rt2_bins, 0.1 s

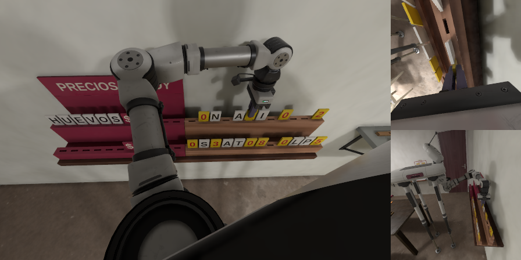R 526 -384 1017, -1 0 -100, 93 -37 -1, 5. Base. Head -23 52. Camera 239 -29 1428, 56 -24 -79, -39 -92 0

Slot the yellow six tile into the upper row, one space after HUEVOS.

0 128 128 141 128 128 128 255 128 128 128 128 128
